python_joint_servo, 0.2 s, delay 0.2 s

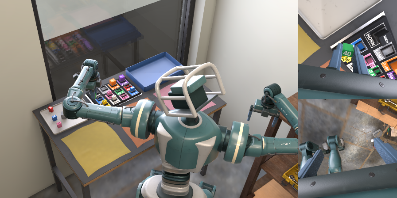R joints 94 79 -73 127 -77 105 -129, 327 -321 153, 0 0 -100, -1 -100 0, 110. L joints 71 107 -69 102 96 -91 92, 279 571 96, 0 0 -100, 99 11 0, 22. Torso joints 249. Base. Camera -1021 -112 1493, 69 19 -70, 30 -95 3
right.servo_j([1.638, 1.378, -1.280, 2.218, -1.338, 1.841, -2.259])
right.gripper.move(0.110)
left.servo_j([1.233, 1.876, -1.205, 1.782, 1.681, -1.591, 1.608])
left.gripper.move(0.022)
torso.move(0.249)
base.move(0.000, 0.000, 0.000)

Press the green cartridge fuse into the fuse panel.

right.servo_j([1.638, 1.379, -1.280, 2.218, -1.337, 1.840, -2.259])
left.servo_j([1.223, 1.719, -1.142, 1.754, 1.635, -1.641, 1.495])
left.gripper.move(0.000)
